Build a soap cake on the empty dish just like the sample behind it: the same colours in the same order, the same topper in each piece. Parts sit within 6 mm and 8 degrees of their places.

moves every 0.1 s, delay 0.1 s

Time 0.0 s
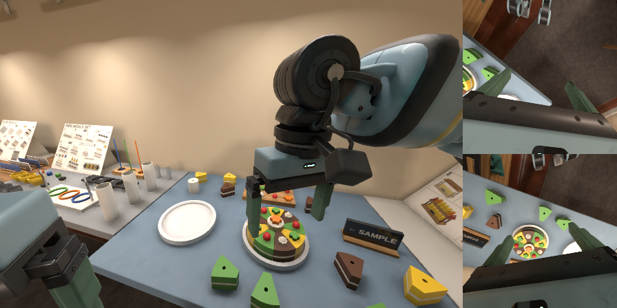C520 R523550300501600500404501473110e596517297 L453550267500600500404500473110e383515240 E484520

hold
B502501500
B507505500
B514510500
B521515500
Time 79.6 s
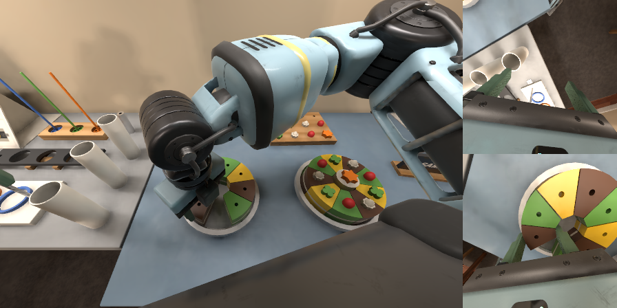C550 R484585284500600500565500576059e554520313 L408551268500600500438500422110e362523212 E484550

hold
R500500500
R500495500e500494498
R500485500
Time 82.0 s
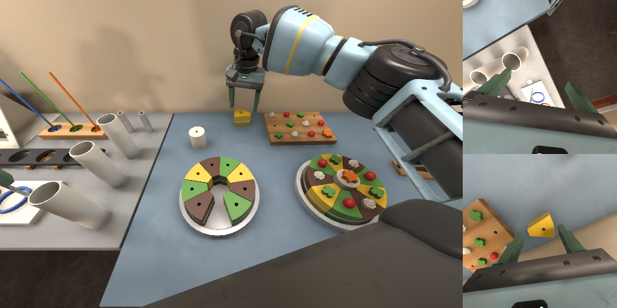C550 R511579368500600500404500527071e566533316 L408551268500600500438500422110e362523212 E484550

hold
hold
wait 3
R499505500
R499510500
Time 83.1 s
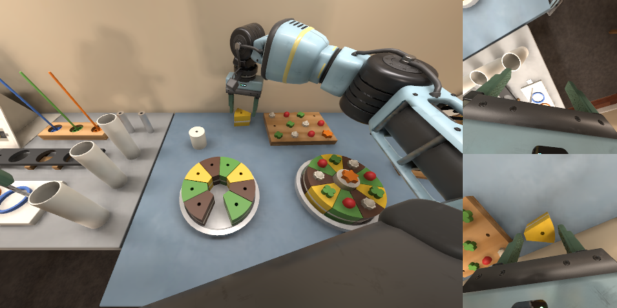C550 R510586369500600500403500526071e566536316 L408551268500600500438500422110e362523212 E484550

R500507500
R500503500
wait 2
R500501500499500500493
R500501500500500500504
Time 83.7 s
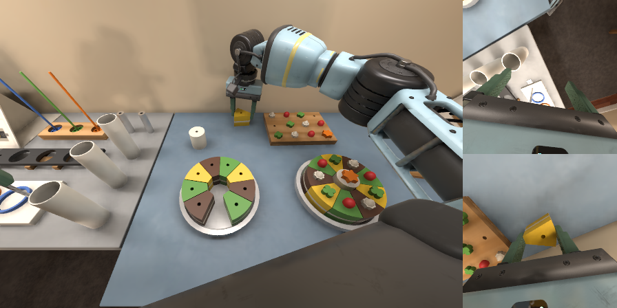C550 R510588369500600500403500526059e566537316 L408551268500600500438500422110e362523212 E484550

hold
hold
R500491499
R499479497500499500500
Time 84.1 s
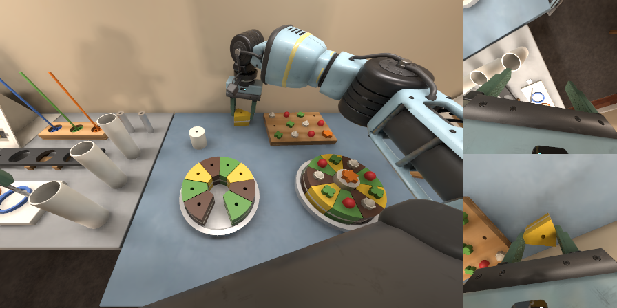C550 R510588369500600500403500526059e566537316 L408551268500600500438500422110e362523212 E484550

R497462489500493500500
R495453476500485500500
R492459459500476500500e516477496
R489473446499469500500
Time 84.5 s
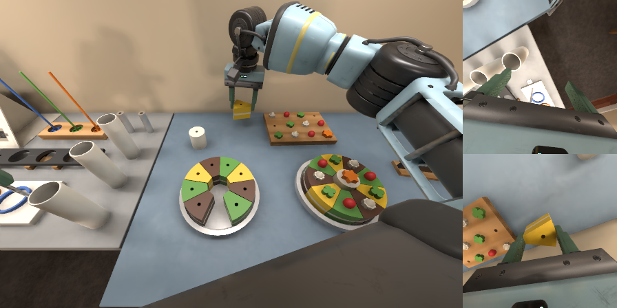C550 R509574364500600501401500515059e568531315 L408551268500600500438500422110e362523212 E484550

R488487440499465500500
R488496438499463500500
R488500436499462499500
R487500435499462500500
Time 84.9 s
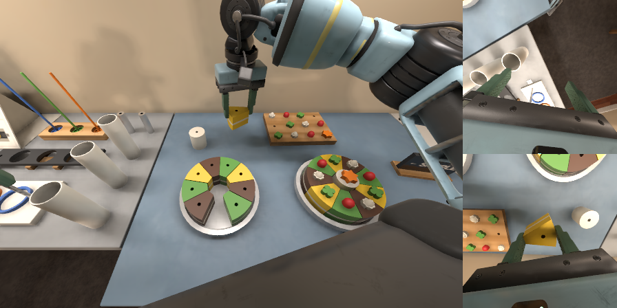C550 R504567340500600501406500467059e576527314 L408551268500600500438500422110e362523212 E484550

R487500436499463500500e495497500
R487500437499463500500
R487500436499462500500
R487501435499462500500
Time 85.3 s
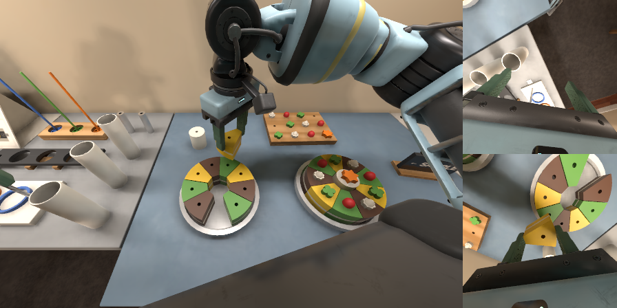C550 R499567313500600501437501422059e574526314 L408551268500600500438500422110e362523212 E484550

R488505439499464500500
R488509444499467500500e472501501
R491510458499476500500
R495507473500485500500
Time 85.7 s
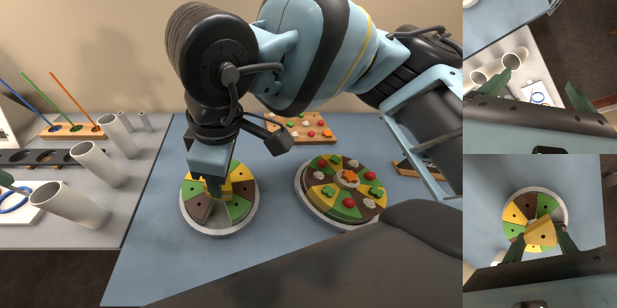C550 R494569287500600500485501401059e564527315 L408551268500600500438500422110e362523212 E484550

R498504487500492501500
hold
R499500500499500500500
hold
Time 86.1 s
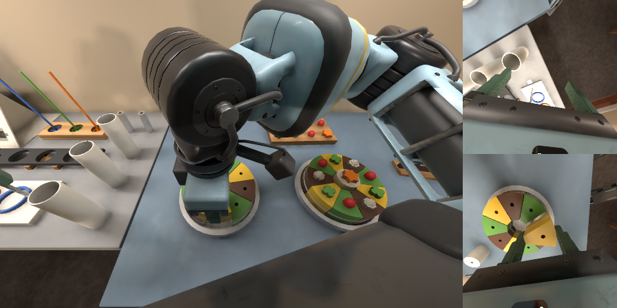C550 R493571280500600501500501400059e560527315 L408550268500600500438500422110e362523212 E484550

hold
hold
hold
R500504501
R500509502
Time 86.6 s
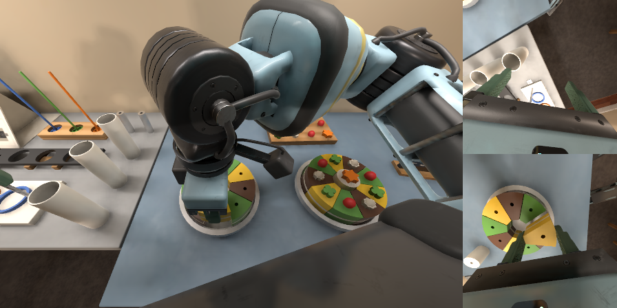C550 R493571280500600500500500400059e560527315 L408550268500600500438500422110e362523212 E484550

R500513502
R501515502
R501516502
R500517502
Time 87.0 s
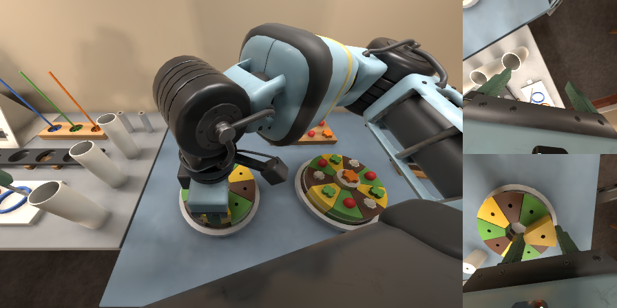C550 R493577281500600500500500400059e560531316 L408550268500600500438500422110e362523212 E484550

R500517501
R500516500
R500511499
R500507499
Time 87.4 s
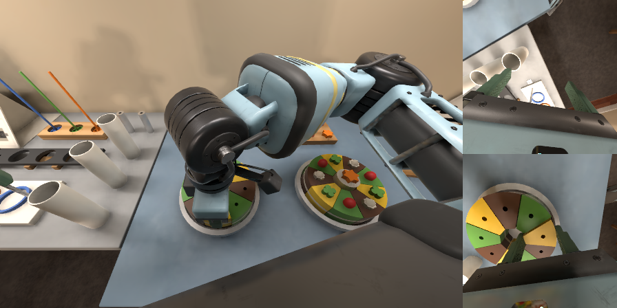C550 R493584281500600500500500400059e561535316 L408550268500600500438500422110e362523212 E484550

hold
hold
R500501500500500500510
R500501500500500500508
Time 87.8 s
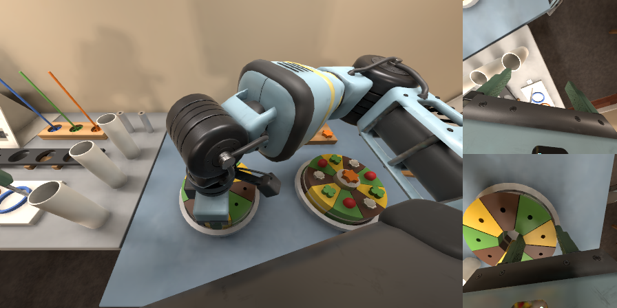C550 R493585281500600500500500400059e561536316 L408550268500600500438500422110e362523212 E484550

hold
hold
R500498500
R500490500e500490499
R499480502500501500500
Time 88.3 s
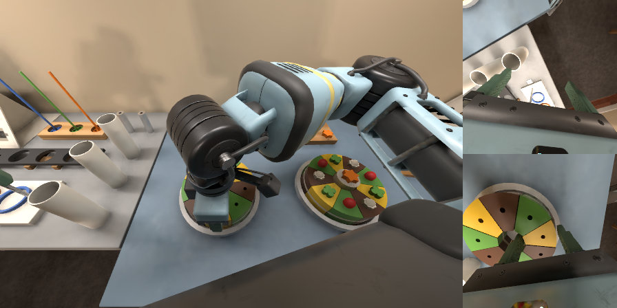C550 R493585281500600500500500400067e561536316 L408550268500600500438500422110e362523212 E484550

R496474511500506500500
R492476523500511500495
R487484539500519500500
R483494551500525500500
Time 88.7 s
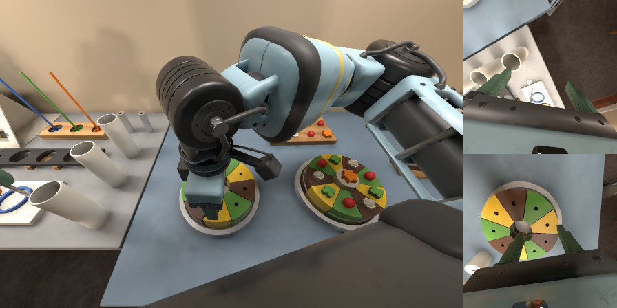C550 R491576286500600500491500400063e561531316 L408551268500600500438500422110e362523212 E484550

R481500557500528500500e495497500
R480502559501529500500
R479501561501530500500
R479501561501530500500
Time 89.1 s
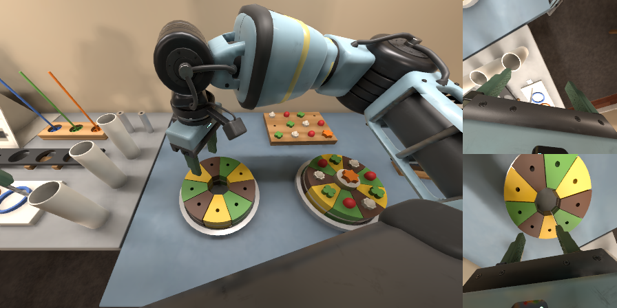C550 R483574309500600500454500411062e559529315 L408551268500600500438500422110e362523212 E484550

R481502558501529500500
R482502553501526500500
R486503539501519500500
R491503524501512500500
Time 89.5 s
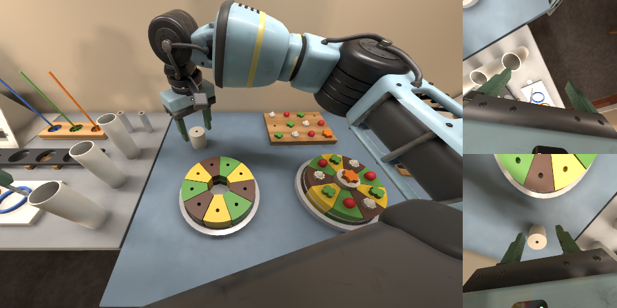C550 R475574333500600499421500438062e549530314 L408550268500600500438500422110e362523212 E484550

R496502512501506500500
hold
hold
hold
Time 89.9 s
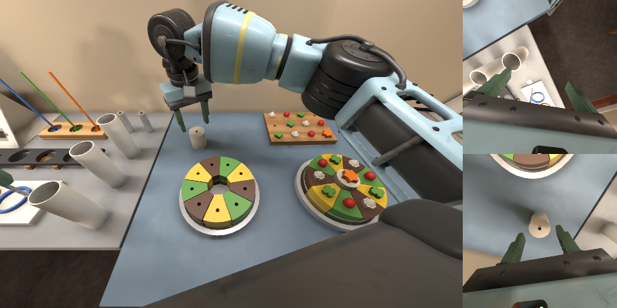C550 R473575340500600500415500447062e544530313 L408550268500600500438500422110e362523212 E484550

hold
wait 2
R500506500
R501512501
R501515501
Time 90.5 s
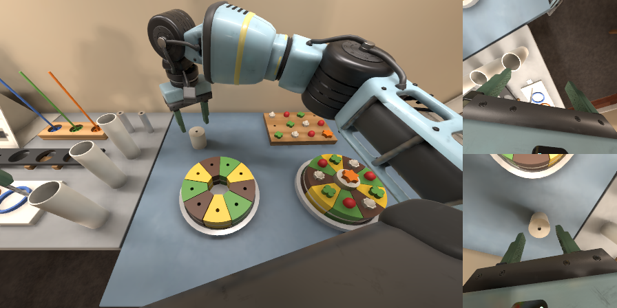C550 R473576340500600500415500447062e544531313 L408550268500600500438500422110e362523212 E484550

R500515501
R500513500
R500510500500500500480
R500506500
